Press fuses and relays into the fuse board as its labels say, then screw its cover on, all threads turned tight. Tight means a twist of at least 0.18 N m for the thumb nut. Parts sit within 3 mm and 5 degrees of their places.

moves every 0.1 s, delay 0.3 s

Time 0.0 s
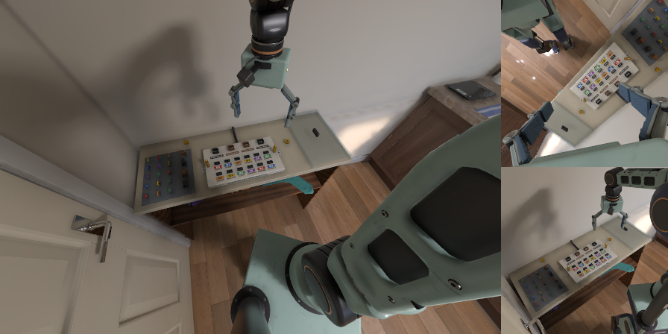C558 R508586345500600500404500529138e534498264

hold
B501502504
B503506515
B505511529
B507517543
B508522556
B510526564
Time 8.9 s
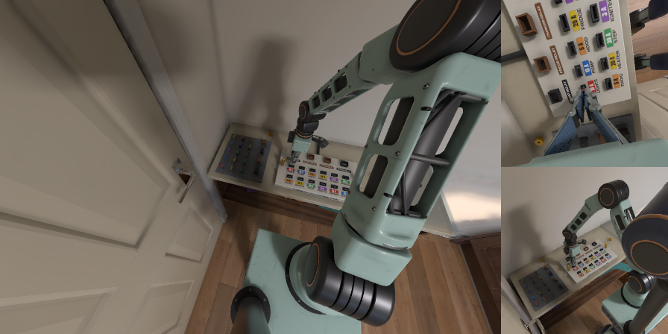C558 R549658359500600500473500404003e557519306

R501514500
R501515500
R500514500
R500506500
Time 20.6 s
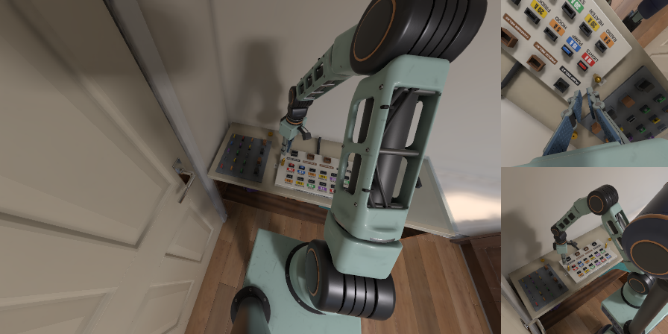C558 R535654375500600499418500443014e542523313

R453501537501537500500
R456501535501535500500
R467504526501526500500
R478508517501518501500
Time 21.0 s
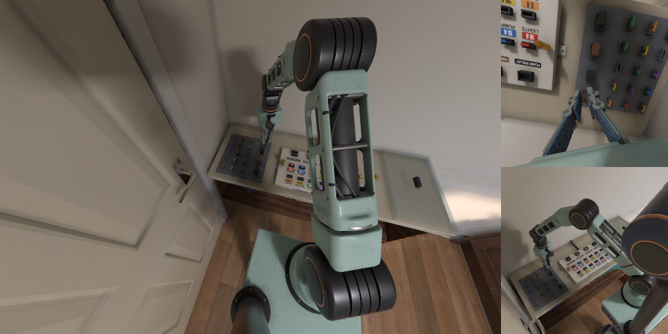C558 R513654392500600499400500498014e525535322

R489510509501510501500
R497508504
R500504501
hold
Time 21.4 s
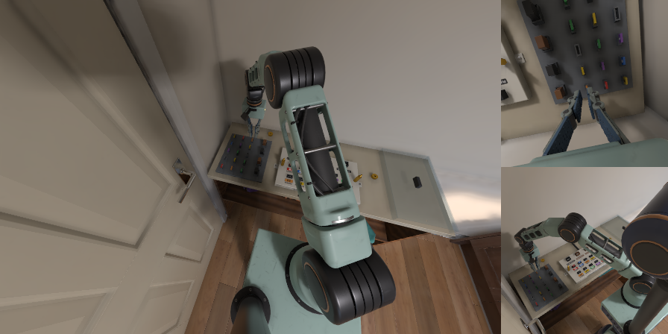C558 R503657400500600499404500527014e518544326

R500500500
hold
hold
R499507501
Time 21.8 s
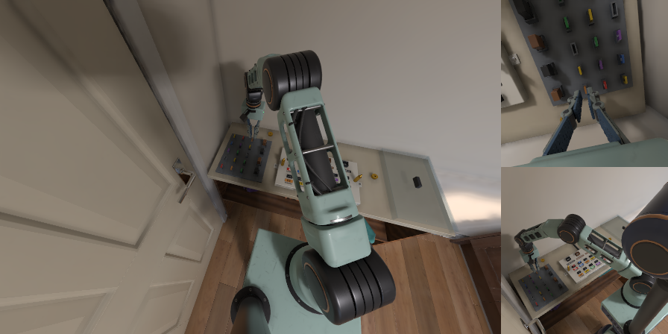C558 R502658401500600500404500527014e518545326

R497514501
R498516501
R499513500
R500507500
R500503500
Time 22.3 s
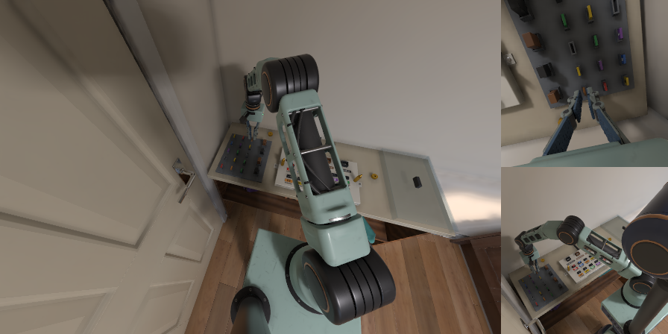C558 R502662401500600500404500527014e517548328

hold
R500500500500500500486
R500500500
hold
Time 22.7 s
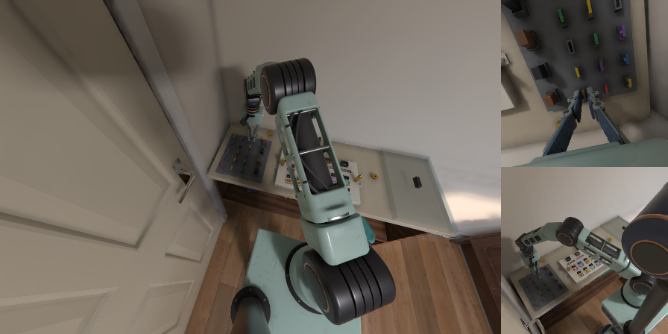C558 R502664401500600500404500527014e517549328

hold
hold
hold
hold
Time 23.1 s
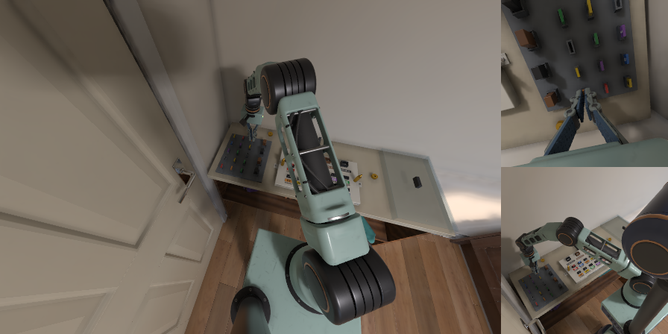C558 R502664401500600500404500527004e517549328

hold
R500494500
R501486499500499500500
R507476495500496500500
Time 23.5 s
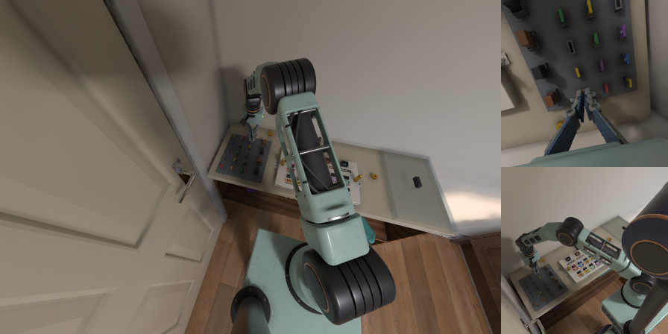C558 R502664401500600500404500527003e517549328

R516472490500490500500
R531479480500481500500
R544489470499473500500
R554495463499466500500
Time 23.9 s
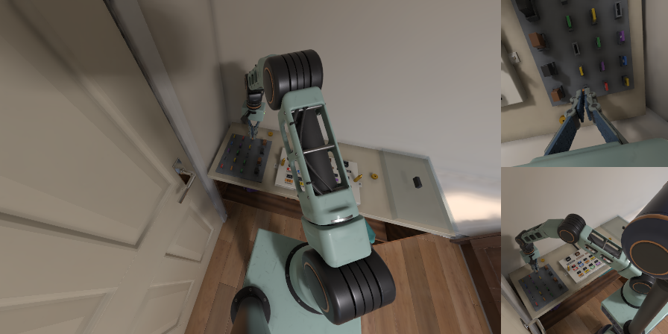C558 R505656399500600501402500519003e520541325

R559498460499463500500
R561499458499462500500
R559500459499462500500
R560500458500461499500
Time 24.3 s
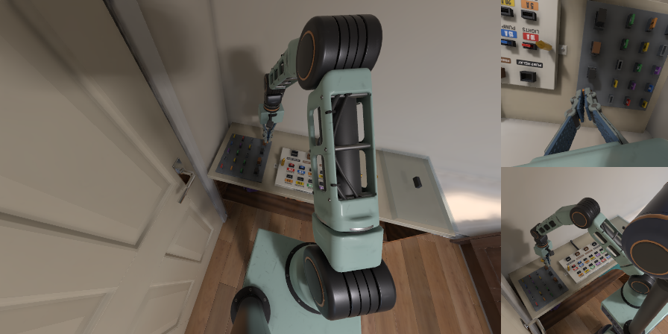C558 R527653384500600501404500472003e535527317

R559500459500462499500
R557500461499464500500
R554501464499466500500
R544506470499472500500
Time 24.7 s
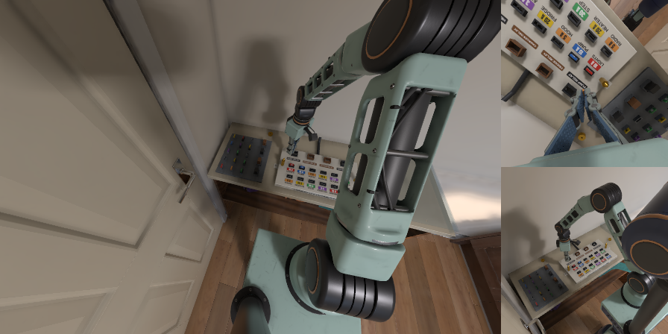C558 R553653366500600501434501425003e553518306

R530510479500481499500
R515513489500490499500
R506511497500496499500
R501506500
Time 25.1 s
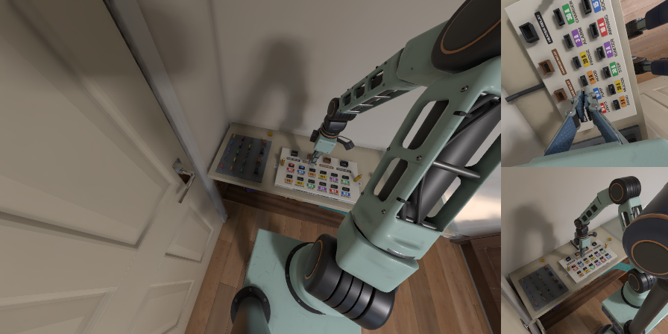C558 R571655353499600500469500405003e566516299

hold
hold
hold
hold
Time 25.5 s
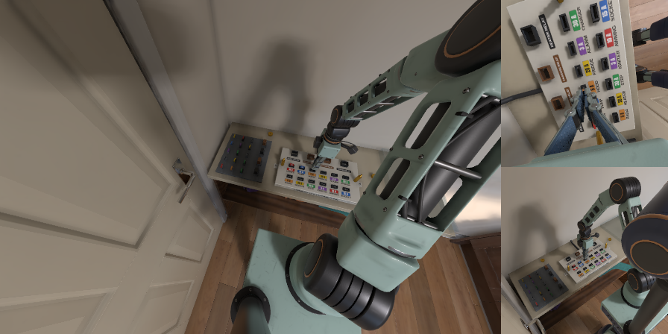C558 R573658352500600500473500404003e567518300

R500502500
R499504500
R499507500
R500509500
R500511500
R500514500
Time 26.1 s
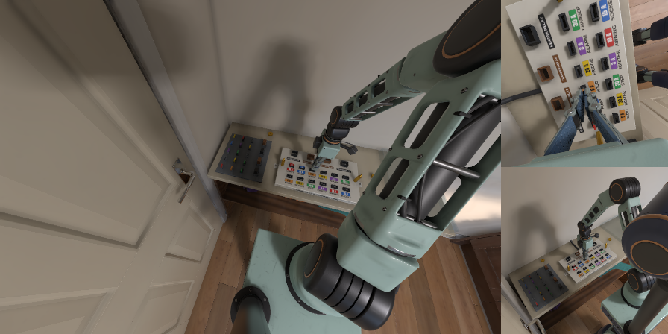C558 R572659352500600500473500404003e567519301

R500515500
R500514500499499501500
R500507500
R500501499
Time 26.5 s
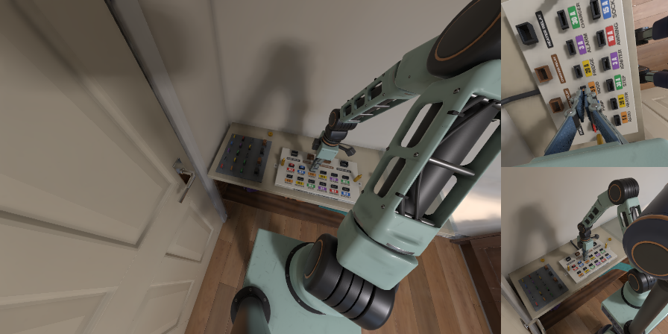C558 R573662353501600501473501404003e568520304

R500499499
R500499499500500500500
hold
hold
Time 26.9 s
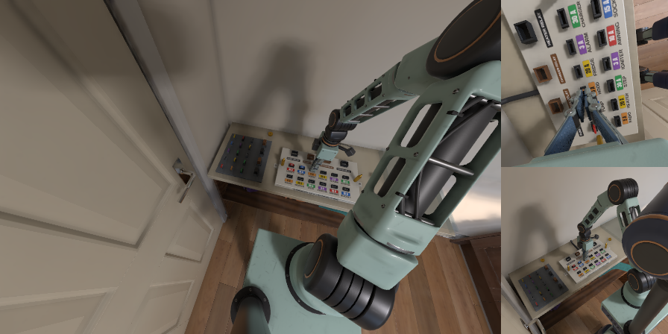C558 R572661352500600500473500404003e568520302

hold
R500499500500500500510
R500500500500500500508
hold
R500500500
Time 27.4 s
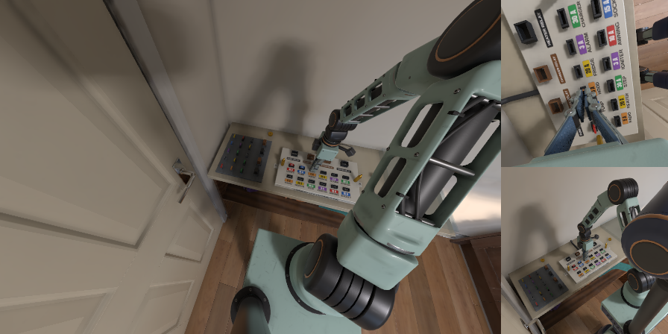C558 R572662352500600500473500404003e568520302

hold
hold
hold
hold
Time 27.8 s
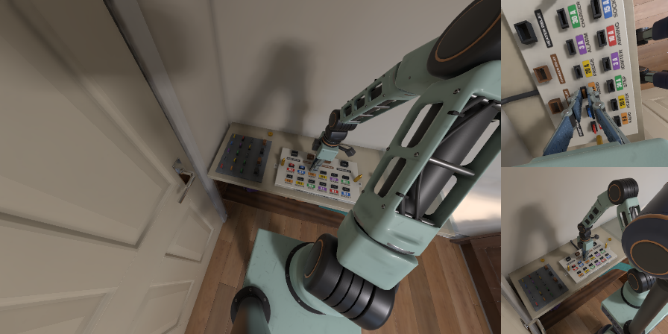C558 R572662352500600500473500404014e568520302

R500493500
R498484501500501500500
R492473503500505500500
R484468508500510500500
R469475516499518500500
R454484523499527500500
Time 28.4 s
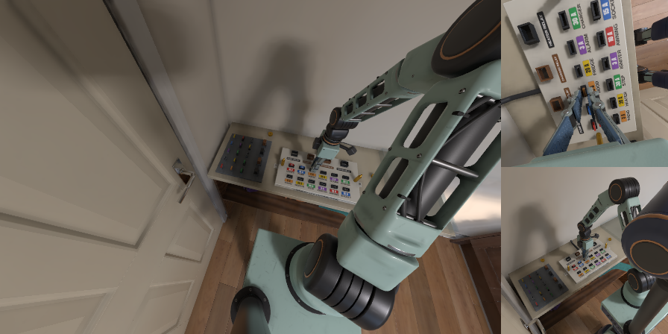C558 R572657352500600500472500404014e566516299

R443493529499534500500
R438498531500537500500
R438501531500538500500
R436500532500539500500
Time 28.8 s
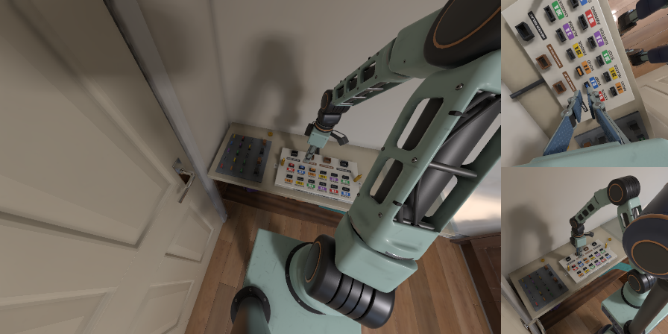C558 R556647360500600500443500418014e554514301

R435500531500539500500
R437501530501539500500
R438503530501538500500
R442506529501535501500
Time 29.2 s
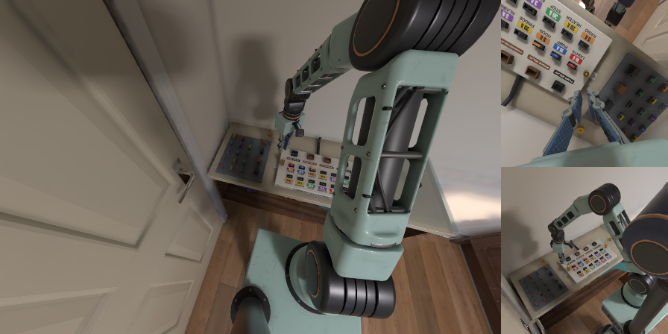C558 R530647374500600499408500461014e536520310

R455515522501528501500
R470523515501519500500
R486523508501510500500
R495518503501504501500
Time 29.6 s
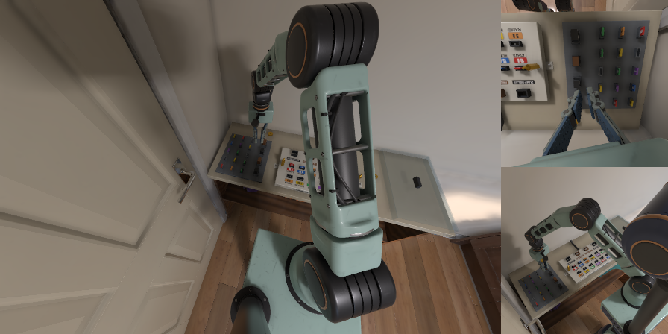C558 R504649386500600500401500513014e520531318

R500509500
hold
hold
hold
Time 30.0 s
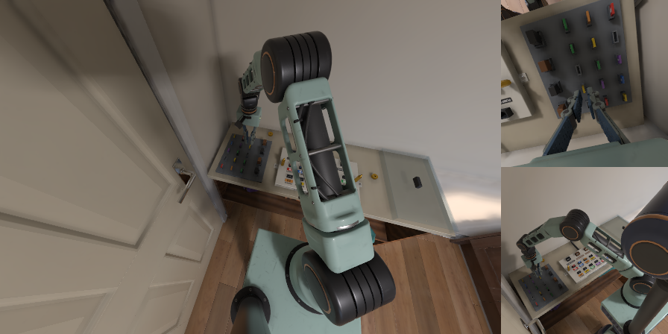C558 R498657389500600500404500527014e516537321

hold
hold
R501507500
R502514500
R502517500
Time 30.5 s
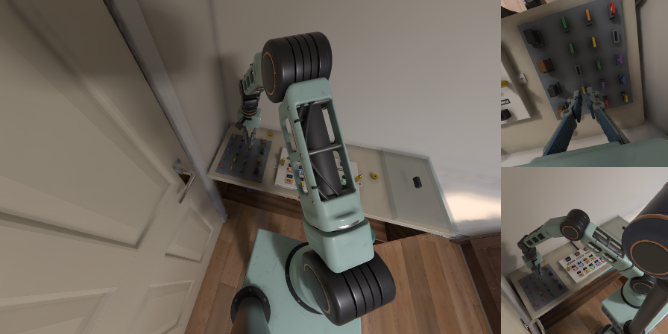C558 R498658389500600500404500527014e517536321

R501513500
R500508500
hold
hold
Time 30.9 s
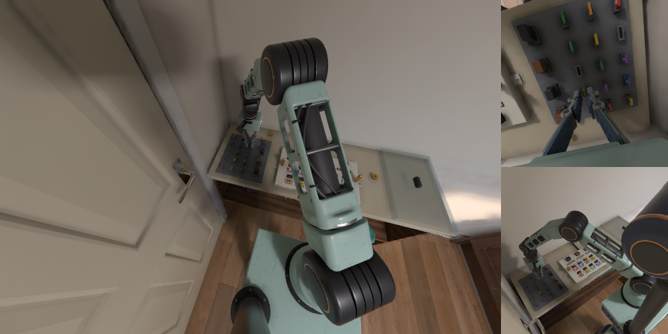C558 R499663389500600500404500527014e516540323

R500500500500500500486
R500500500
hold
hold
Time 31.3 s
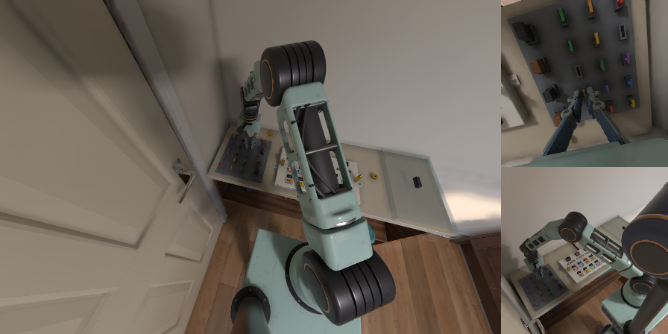C558 R499664389500600500404500527013e516540323

hold
hold
hold
hold
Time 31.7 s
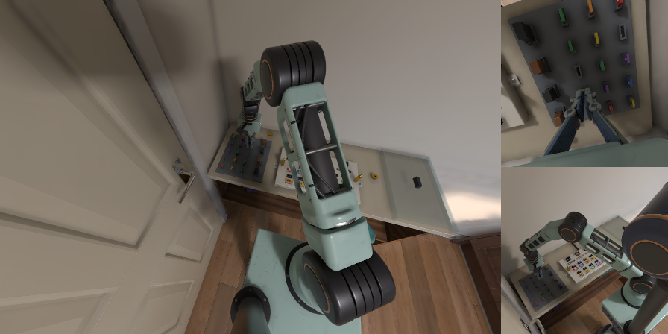C558 R499664389500600500404500527003e516540323

R500493500
R501484500500499500500
R507471497500496500500
R516462493500492500500
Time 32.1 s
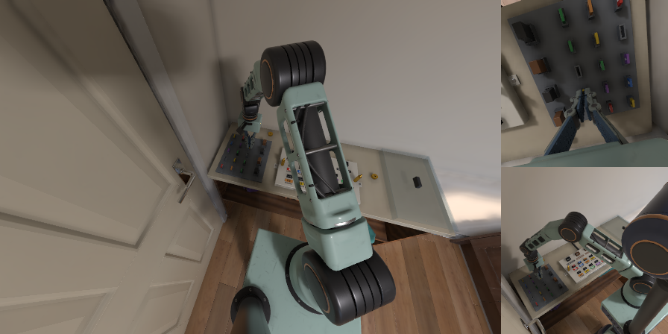C558 R499663389500600500404500527003e517539323

R530463486499485500500
R544469479499477500500
R556481474499472500500
R561492472499469500500
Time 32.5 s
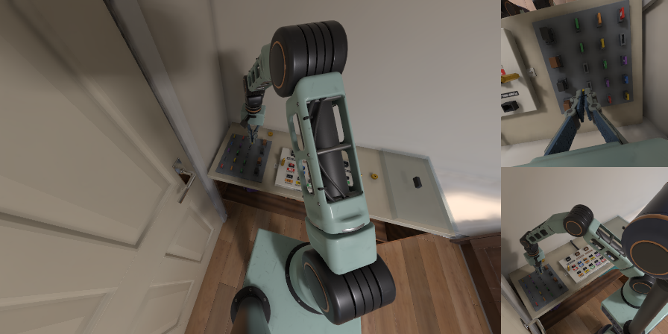C558 R506649386500600501401500514003e523529317

R561499472500468499500e534482483
R563501471500467499500e534484482
R562500471499467500500e534488483
R564500471499466500500e536490481
